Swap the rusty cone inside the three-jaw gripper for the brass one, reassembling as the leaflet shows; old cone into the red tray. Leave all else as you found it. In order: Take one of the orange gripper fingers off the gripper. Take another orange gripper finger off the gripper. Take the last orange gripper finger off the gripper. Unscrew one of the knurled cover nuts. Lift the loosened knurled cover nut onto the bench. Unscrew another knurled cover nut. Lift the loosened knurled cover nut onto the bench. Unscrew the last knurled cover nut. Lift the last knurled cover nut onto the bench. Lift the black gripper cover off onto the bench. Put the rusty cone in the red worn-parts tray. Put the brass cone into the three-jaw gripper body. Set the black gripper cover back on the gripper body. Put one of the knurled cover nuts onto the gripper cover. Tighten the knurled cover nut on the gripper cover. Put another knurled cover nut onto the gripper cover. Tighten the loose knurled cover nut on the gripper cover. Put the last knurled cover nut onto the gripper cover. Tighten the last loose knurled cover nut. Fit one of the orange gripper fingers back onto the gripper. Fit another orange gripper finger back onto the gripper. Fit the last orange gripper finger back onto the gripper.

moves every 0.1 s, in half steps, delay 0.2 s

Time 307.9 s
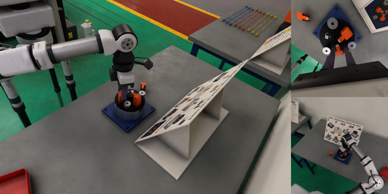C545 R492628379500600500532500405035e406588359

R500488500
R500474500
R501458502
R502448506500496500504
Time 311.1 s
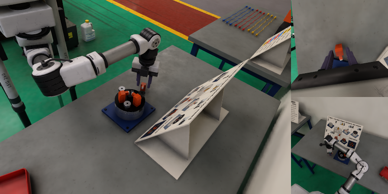C545 R514646414500600500598500479038e439601365

R498500501500500500472
hold
hold
hold
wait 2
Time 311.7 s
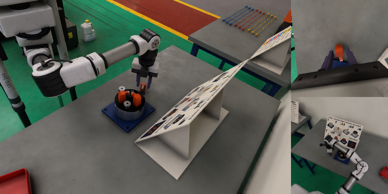C545 R514646414500600500598500479038e439601364

hold
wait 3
R500490500
R500478500
R500472500
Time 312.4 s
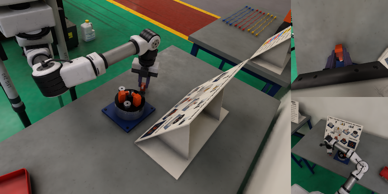C545 R514646414500600500598500479021e439601364

R500474500
R500484500
hold
hold
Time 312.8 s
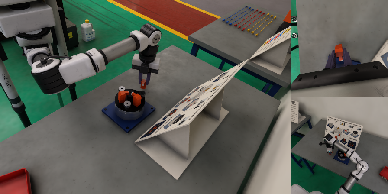C545 R514641414500600500598500479021e439599365

hold
R500486500
R499468496
R493444483
R484430465498500501500
R468432440
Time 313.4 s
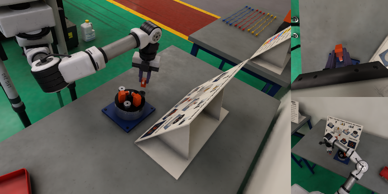C545 R514638414500600501598500479021e439598366

R459446422
R457464415
R461476424
R469490442
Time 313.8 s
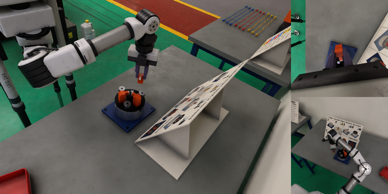C545 R508625402500600500598500480021e431593364

R481502462
R490506480
hold
R500502500
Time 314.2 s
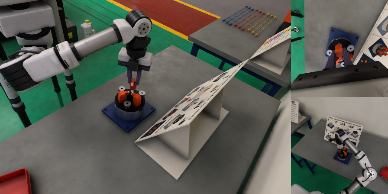C545 R502622391500600500598500479021e422594360

hold
hold
hold
hold
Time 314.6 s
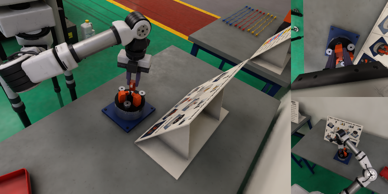C545 R501623389500600500598500480021e421594359

R500506500
R500514500
R500518500
R500518500
R501520502
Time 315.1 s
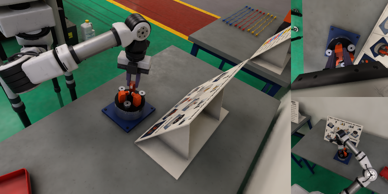C545 R501624389500600500598500480021e421595359

R501520502
R500518500
R500514500
R500510500
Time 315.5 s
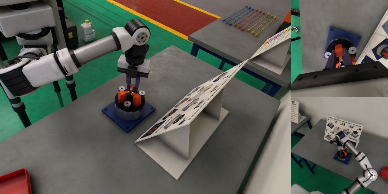C545 R501629389500600500598500480021e421597358

R500510500
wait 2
R500504500
R500498500
R500496500
hold
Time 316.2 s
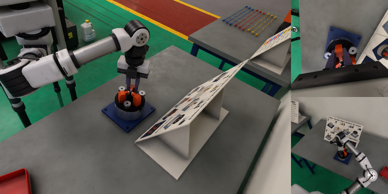C545 R501629389500600500598500479021e421597358

hold
R500498500500500500514
R500498500500500500513
hold
R500498500
R500494500
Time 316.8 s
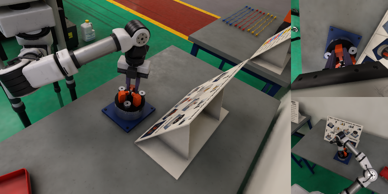C545 R501629389500600500598500480022e421597358

R500484500
R498464501
R495440504
R484422509500500500540
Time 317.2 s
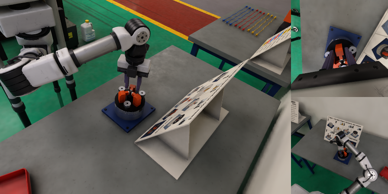C545 R501627389500600500598500480034e421596358

R470414513500500500540
R463418515500500500540
R463428517500500500540
R471444515501500502540
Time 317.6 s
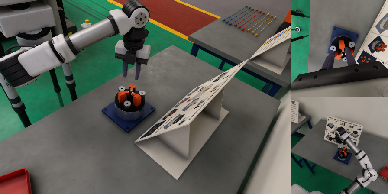C545 R498612391500600500598500480034e420589361

R480460510501500502540
R487476506500500500540
R494490502500500500532
R498498501
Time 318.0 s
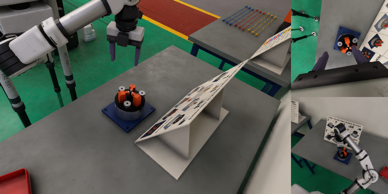C545 R492600394500600500598500480078e418583364

R500500500
hold
hold
hold
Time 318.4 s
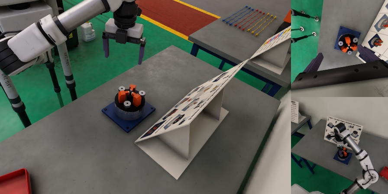C545 R491599394500600500598500480110e417582364

hold
hold
hold
hold
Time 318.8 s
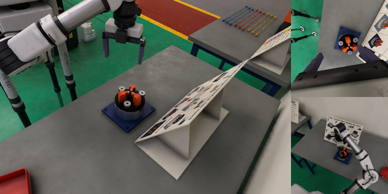C545 R491598394500600500598500480110e417582364

hold
hold
hold
hold
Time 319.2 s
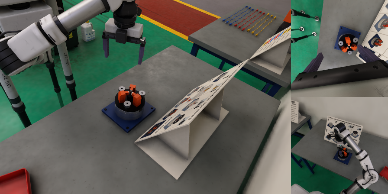C545 R491598394500600500598500480110e417582364

done
